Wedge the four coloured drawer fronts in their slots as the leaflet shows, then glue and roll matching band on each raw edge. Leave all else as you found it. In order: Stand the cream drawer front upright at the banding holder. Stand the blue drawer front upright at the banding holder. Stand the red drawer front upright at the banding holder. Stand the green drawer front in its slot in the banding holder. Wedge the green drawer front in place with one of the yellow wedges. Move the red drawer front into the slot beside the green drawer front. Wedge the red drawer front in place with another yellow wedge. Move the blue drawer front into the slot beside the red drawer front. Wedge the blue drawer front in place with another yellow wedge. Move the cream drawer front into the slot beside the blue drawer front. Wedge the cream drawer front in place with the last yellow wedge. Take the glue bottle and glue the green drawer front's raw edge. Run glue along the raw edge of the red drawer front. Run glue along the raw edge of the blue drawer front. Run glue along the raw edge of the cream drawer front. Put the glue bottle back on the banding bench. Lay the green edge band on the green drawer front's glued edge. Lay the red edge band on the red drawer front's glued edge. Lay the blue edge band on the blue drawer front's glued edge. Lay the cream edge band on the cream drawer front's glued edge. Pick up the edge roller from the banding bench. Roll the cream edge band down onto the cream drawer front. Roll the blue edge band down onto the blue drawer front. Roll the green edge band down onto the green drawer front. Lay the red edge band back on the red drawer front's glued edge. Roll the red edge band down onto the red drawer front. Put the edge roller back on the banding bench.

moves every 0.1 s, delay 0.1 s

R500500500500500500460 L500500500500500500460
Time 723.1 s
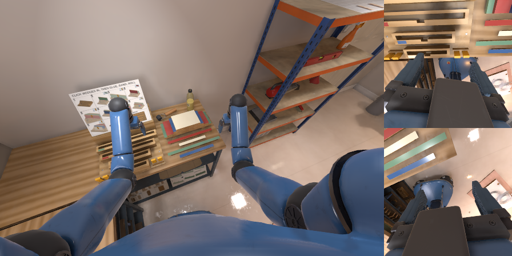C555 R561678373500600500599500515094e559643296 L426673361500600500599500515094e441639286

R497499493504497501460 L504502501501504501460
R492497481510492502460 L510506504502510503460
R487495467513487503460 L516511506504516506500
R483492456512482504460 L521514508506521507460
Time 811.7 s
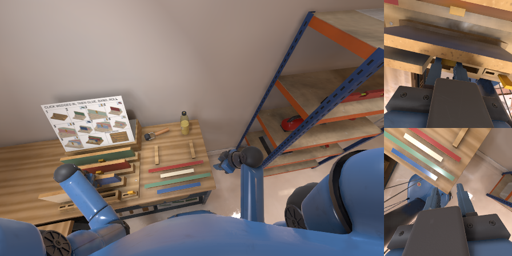C555 R538669316466590525560500580035e558653230 L373702298487599502598512518026e440654245

hold
L500504501
L500508503499500500500
L500507503
L501504501
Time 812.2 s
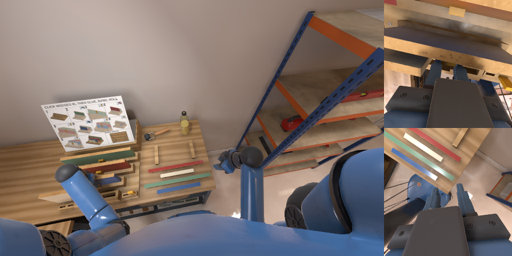C554 R538669317466590525560500580035e558653230 L373704299487599502598512518026e440654245

L504503500
L505502501
L502503501500500496500
L498505501500500492500
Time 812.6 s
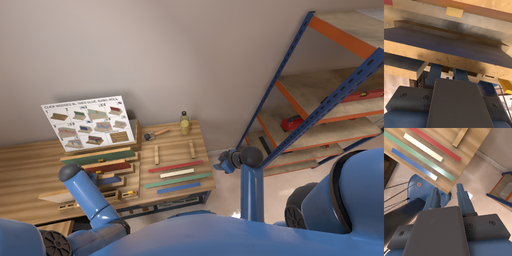C555 R538669317466590525560500580035e558653230 L374706299487599501597513518026e441654245

L496510500499500490500
L495513501497500491500
L497514501
L499513500
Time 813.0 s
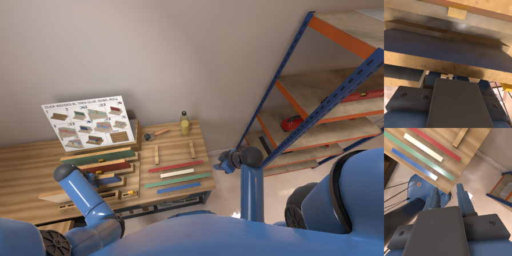C554 R538669317466590525560500580035e558653230 L372710299499600499598501518026e434652249

L500513499
L500512499
L500514500
L500517500
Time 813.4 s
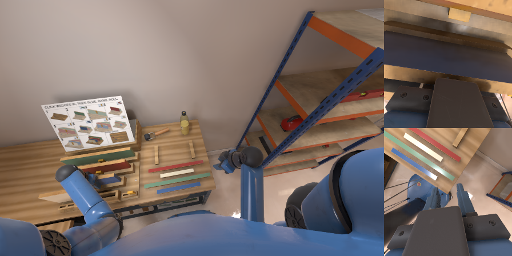C554 R538670317466590526560500580035e557653231 L371714300500600499598500518026e432652250

L500518500
hold
hold
L500511500498500499513
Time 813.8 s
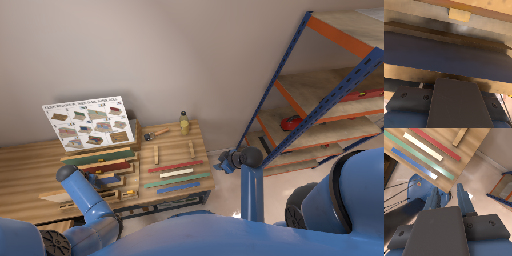C554 R537670317465590526560500580035e556653231 L370714300499600500598501518026e431652251

L500505500
L500502500
L500500500
L500498500
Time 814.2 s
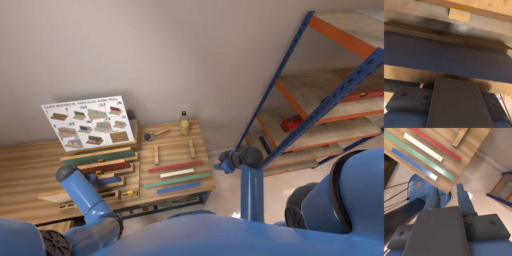C554 R538669317466590525560500580035e558653230 L372714299500600499598500518026e434652249

L500494500
L500483498500500500500
L500471497501500500500
L501461496504500501500
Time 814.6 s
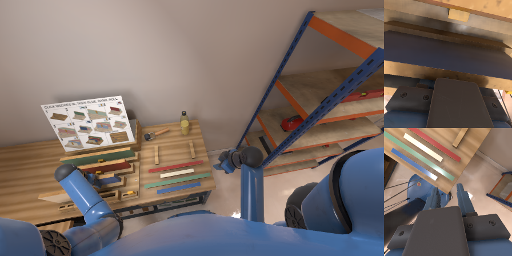C555 R538669316466590525560500580035e558653230 L372710299500600499598500518039e434652249

L499456496507502501500
L492465495506513501500
L484479494503524501500
L479491494500529500500
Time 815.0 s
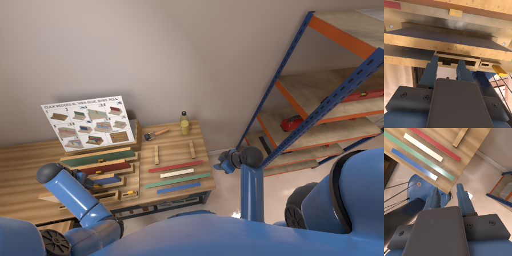C554 R538669317466590525560500580035e557653230 L370693297498600507599501510039e434653248

L477499494499531500500
L476501494499532501500
L477501493498532502500
L478500493498531502500
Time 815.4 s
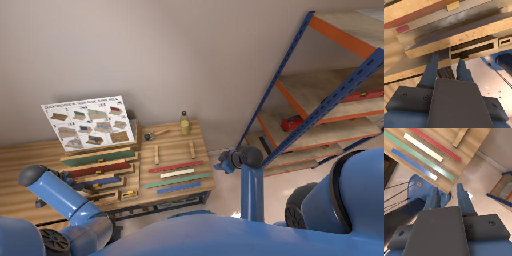C555 R538669316466590525560500580035e558652230 L361691294501600507593501464039e427650250

L478500494498531502500
L477501494498531502500
L477501494498532501500
L477501494499532501500
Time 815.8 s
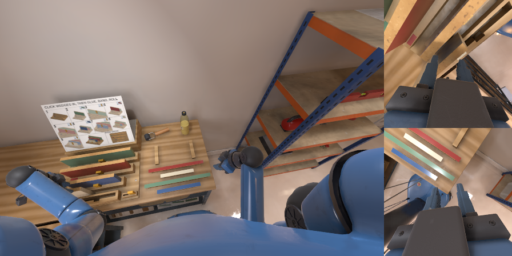C554 R538669317466590525560500580035e557653230 L350692292501600503566502425039e419647253

L478501494499530501500
L483500494499525501500
L487499496499518501500
L493499498499509501500
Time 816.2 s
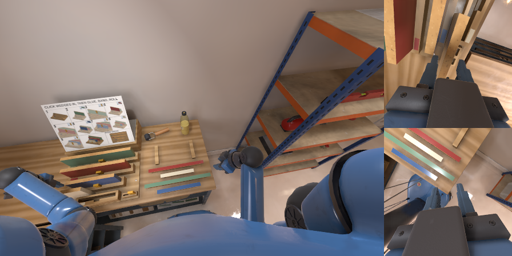C555 R538669316466590525560500580035e558653230 L341692289501600501527501404039e412644254

hold
hold
L501508501
L501517501
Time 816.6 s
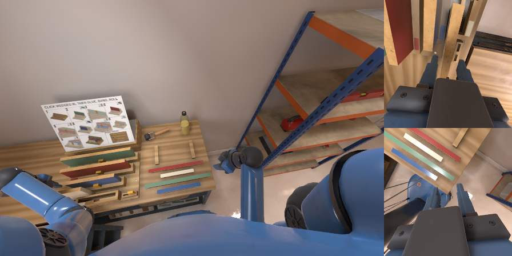C555 R538669316466590525560500580035e558653230 L339692288500600500519500402039e411643254

L501519501
L500517500501500501460
L500512500
L500506500500500500500
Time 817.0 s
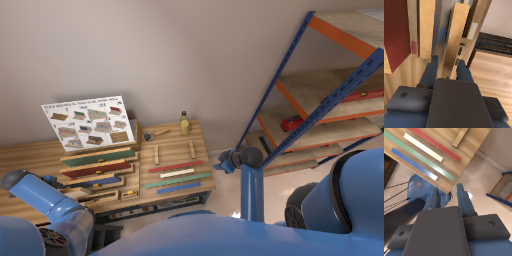C555 R538669316466590525560500580035e558653230 L339700289500600500519500402039e412644254

hold
L500500500
hold
hold
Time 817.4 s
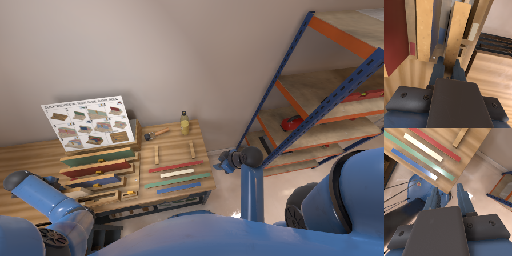C555 R538669317466590525560500580035e558653230 L339701289500600500519500402018e411644254

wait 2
L500486500
L500473500
L501467497504501501500
L504468494507501502500
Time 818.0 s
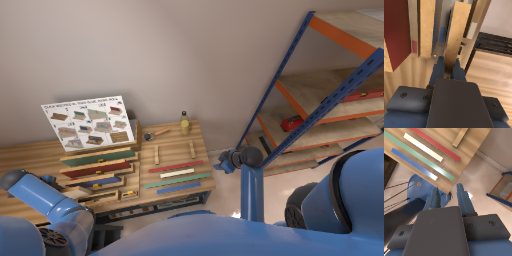C555 R538669316466591525560500580035e558652230 L340696289500600500519500402018e412644254

L515479493506500502500
L527492494504500502500
L540498494504500502500
L548498494504500502500
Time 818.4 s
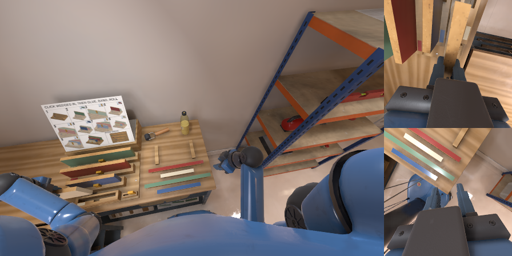C554 R538669317466591525560500580035e558653231 L348687286496599510518510402018e424650248

L552498493504500503500
L550497494504500503500
L540497495504500502500
L528498496503500501500
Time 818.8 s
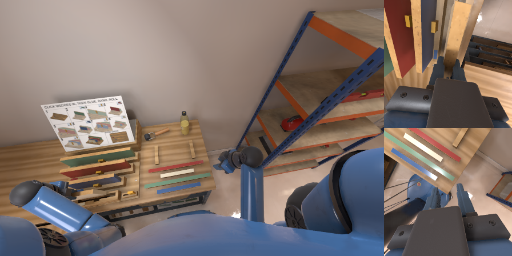C555 R538669316466590525560500580035e558653230 L370686283492598516517517403018e444655239

L514499498
L504500499
L500500500
hold
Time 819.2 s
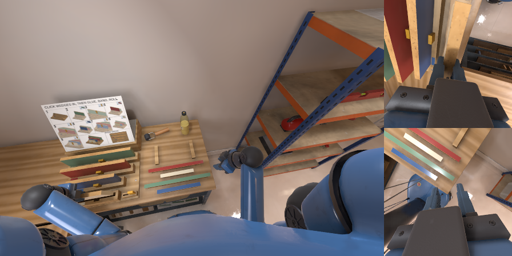C554 R538669317466590525560500580035e558653230 L375686282491598518517519403018e448655237

L500499500
L500502499501500500500
L500506499
L500507500
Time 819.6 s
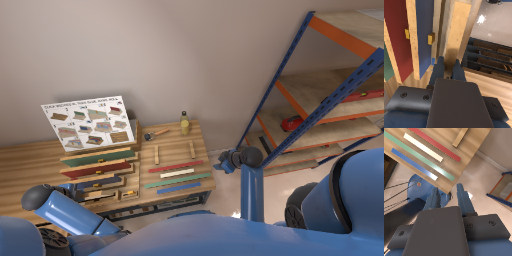C555 R538669316466590525560500580035e558653230 L375688282491598518517520403018e448655237

L501505500
L504501501
L506499501
L503501500501500498500
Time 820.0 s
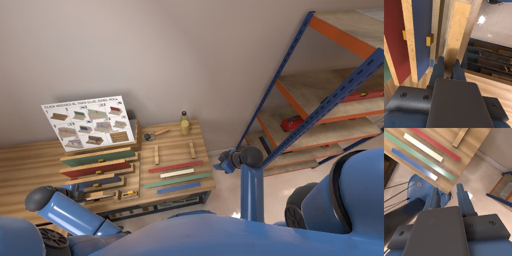C555 R538669316466590525560500580035e558653230 L376690283492598518517520403018e450655236

L498502497501500495500
L497502494
L499500494
L499499499496500499500
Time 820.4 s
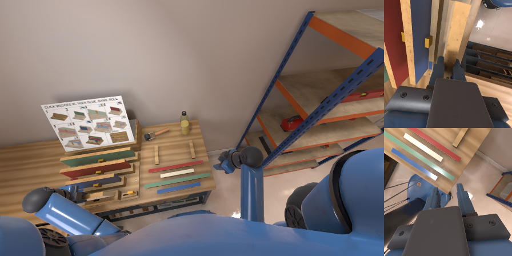C555 R538669316466590525560500580035e558653230 L376691281496598519518520404018e448655237

L498500505491500498500
L497502509489500498500
L497505511489500498500
L498509510491500499500
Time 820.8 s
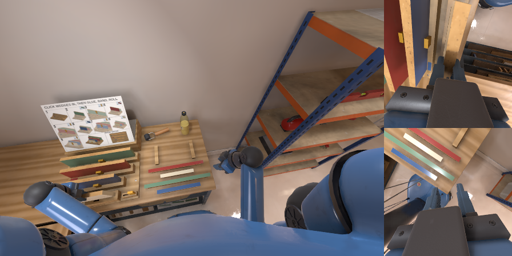C555 R538670316466590525560500580035e557653230 L374691284498599511518511402018e443654240

L499512507494500499500
L499513504
L500513501
L500512500
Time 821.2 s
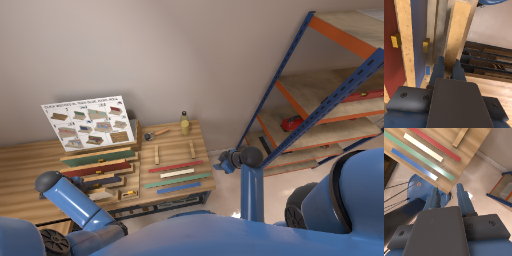C555 R538669316466590525560500580035e558653230 L374698287500600500518500402018e440654243

L500511500
hold
L500501500
hold
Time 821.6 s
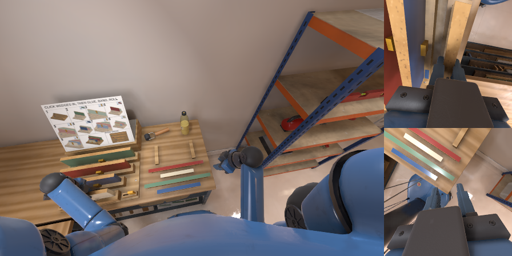C554 R538670317466590525560500580035e558652230 L374701287500600501518500402018e440654243

hold
L500499500
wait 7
L500500500500500500521
hold
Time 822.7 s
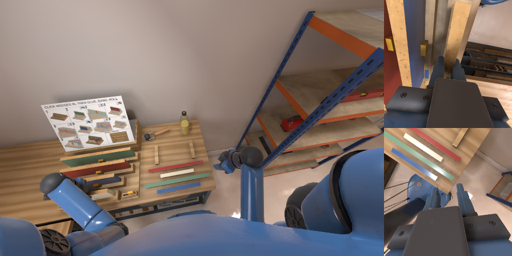C555 R538669316466590525560500580035e558653230 L374701287500600501518500402018e440654243

L500501500
hold
hold
L500500500
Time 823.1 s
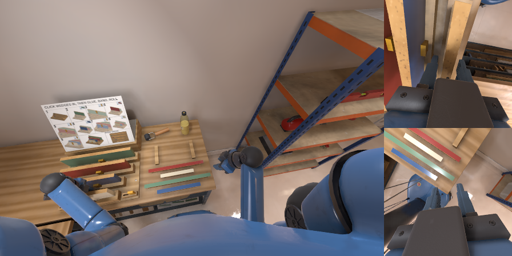C555 R538669317466590525560500580035e558653230 L374702287500600501518500402039e440654243

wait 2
L500498500
L500497500
L500493500
L501482500
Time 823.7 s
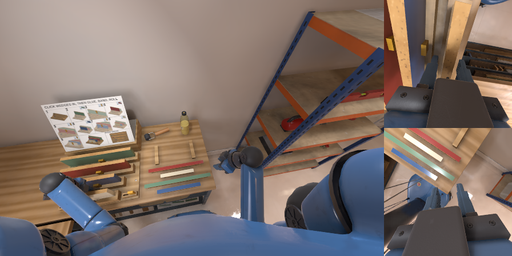C555 R538669316466590525560500580035e558653230 L374701287500600501518501402039e440654243

L505475500500496500492
L519480501500485500500
L533489501500474500500
L540495501500469500500
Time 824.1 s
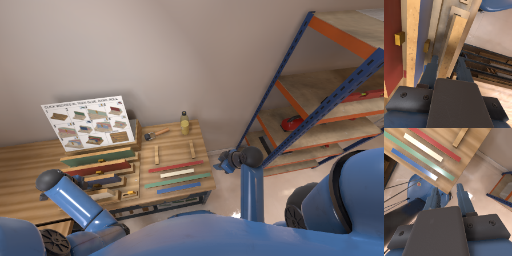C555 R538669316466591525560500580035e558653230 L380692287500600501534501406035e441654242

L541499501500468499500
L541500501500467499500
L540501501500467499500
L540501501500467499500
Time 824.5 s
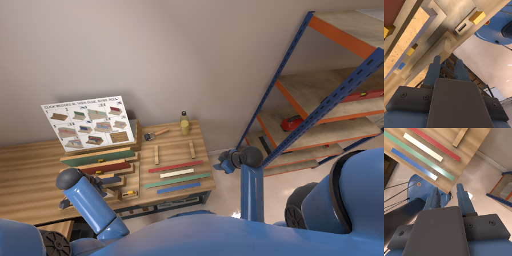C554 R538669317466590525560500580035e557653230 L398691288499600500575501433031e451655235

L540501501500467499500
L538505502500467499500
L534512502500468499500
L527525503500469500500
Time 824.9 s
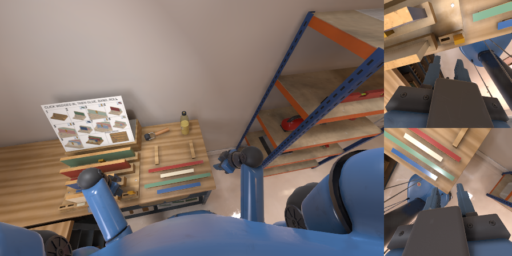C554 R538669317466590525560500580035e558653230 L415693289500600500597500478031e458654226

L519535504500471500500
L509533503501478499500
L502526502501486499500
L500514502
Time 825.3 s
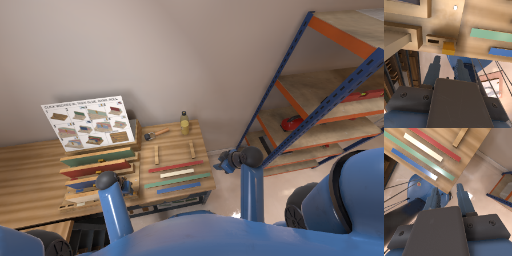C555 R538669317466590525560500580035e558653230 L422708290500600500598500517031e460653220

L500503501
hold
L500499500500500500500
hold
L500501500
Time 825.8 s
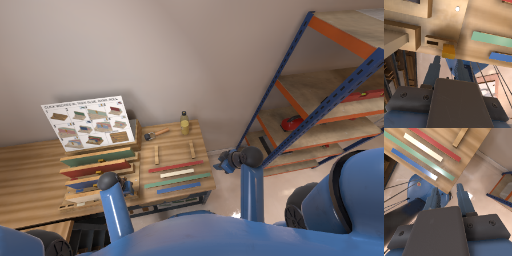C555 R538669317466590525560500580035e558653230 L422709290500600500598500518031e459653220

L499506500
L500510499
L500512499
L500512500500500500469
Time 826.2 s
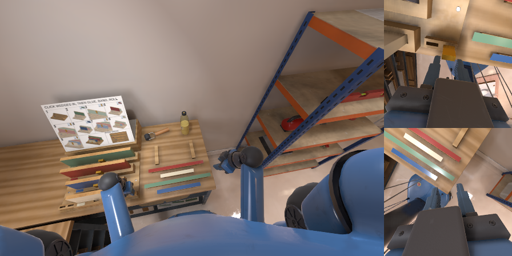C555 R538669316466590525560500580035e558653230 L422711290500600500598500518031e460653220

L500508500
L500504500
L500502500
hold
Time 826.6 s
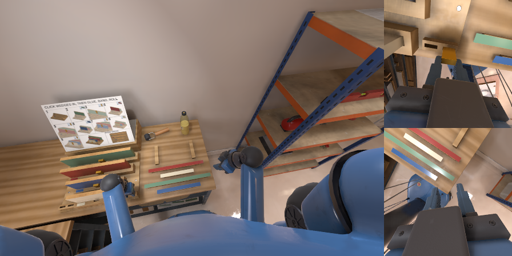C554 R538669317466590525560500580035e557653231 L421715290500600500598500518026e459653220

hold
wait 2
L500489500
L498476499
L490470495
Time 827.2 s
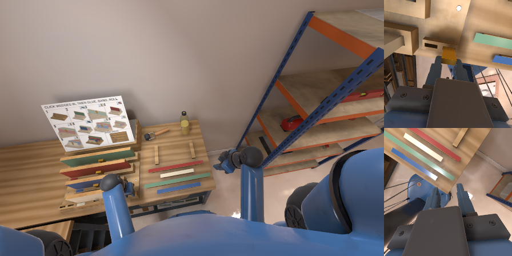C554 R538670316466590525560500580035e558653230 L422713290500600500598500518026e460653220

L479471490
L466482487500500502500
L455494487500500504500
L450500488500500505500
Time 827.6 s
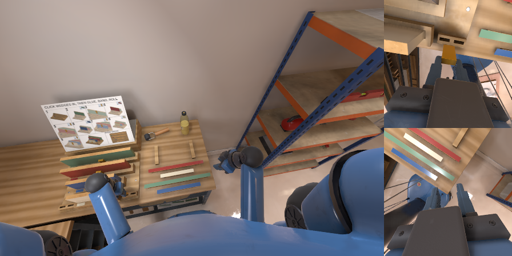C554 R538669317466590525560500580035e557653230 L412702287499600501598501518026e460654223

L448500490500500505500
L447500491500500506500
L449500491500500506500
L459500492500500505500
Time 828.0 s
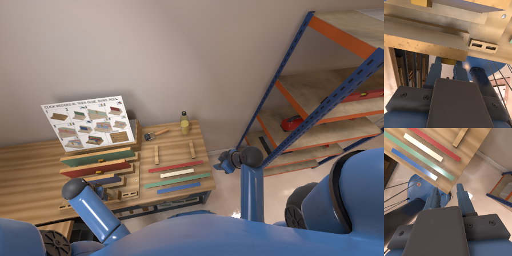C555 R538669316466590525560500580035e558653230 L390702282492600501598507518026e456655231

L471500494
L485500497500500502500
hold
hold
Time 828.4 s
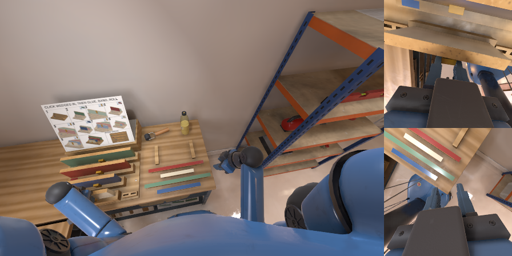C554 R538669317466590525560500580035e558653230 L377702279488599502598512518026e451655236

hold
L500504503
L499508504
L500507503
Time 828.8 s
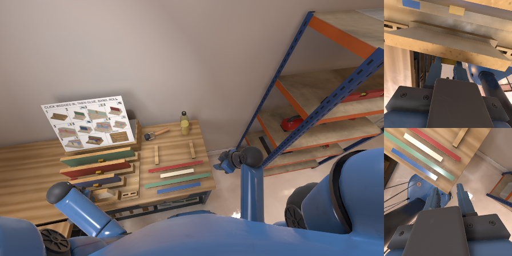C554 R538669317466590525560500580035e558653230 L376703280487599502598512518026e450655236

L501505501
L503503501
L505502501500500499500
L502503501500500496500
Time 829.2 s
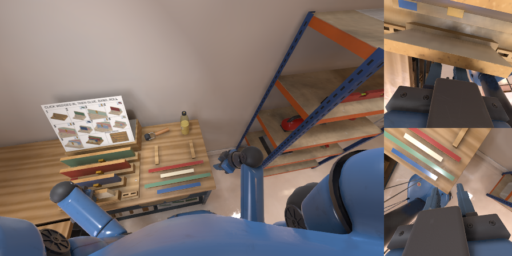C554 R538669317466590525560500580035e558653230 L377705280487599501598512518026e451655236

L499505501500500492500
L496510501499500490500
L495513501498500491500
L497514501498500495500
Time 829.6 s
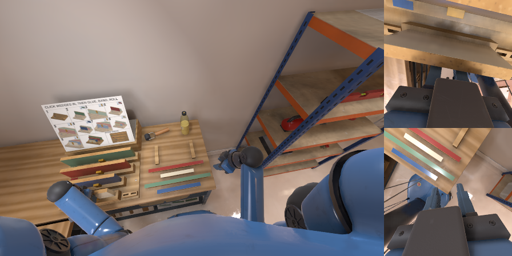C554 R538669317466590525560500580035e558653231 L376707281496600500598504519026e446655239

L498514500
L500513500
L500512500
L500515500
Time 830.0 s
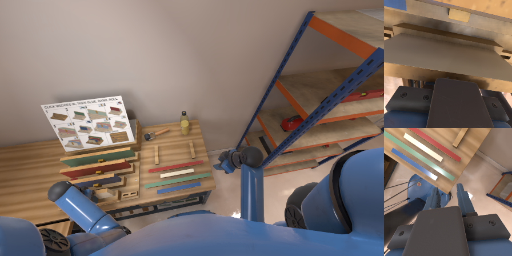C554 R538669317466590525560500580035e557652231 L375713281500600499598500519026e443654241

L500518500
L500518500
hold
hold
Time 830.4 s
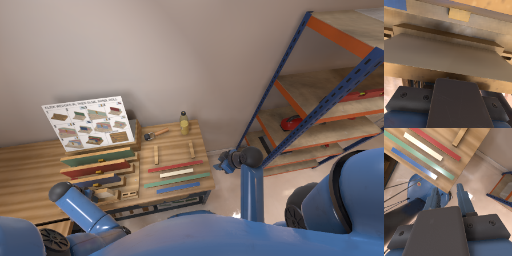C554 R537670317465590526560500580035e556653231 L373714282499600500598501519027e441655241

hold
L500509500498500499513
L500503500
L500500500
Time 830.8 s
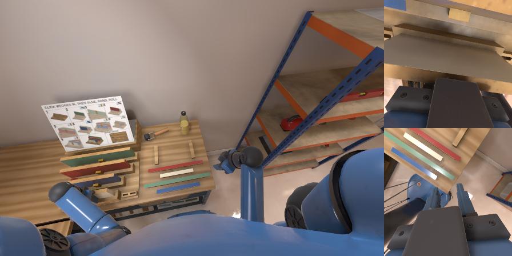C554 R537670317465590525560500580035e556653231 L374714282499600500598501518026e442655241

L500498500
L501494500
L502491499500500500538
L501482498
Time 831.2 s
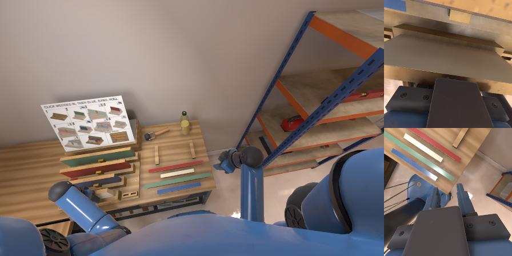C555 R538669316466590525560500580035e558653230 L375712281500600498598500518046e443654240

L501472497501500500500
L502462500505500501500
L507456505509500501500
L519463517511500501500
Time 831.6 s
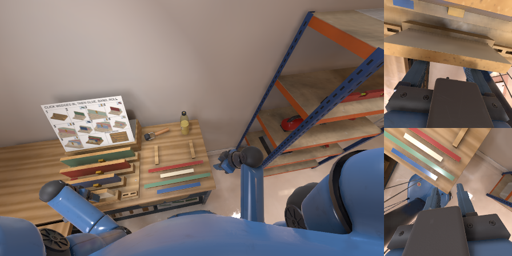C555 R538669316466590525560500580035e558653230 L376701280499600502598500518077e444655239

L531474529511500501500
L537483536510500501500
L538488539510500500500
L537492540511500500500
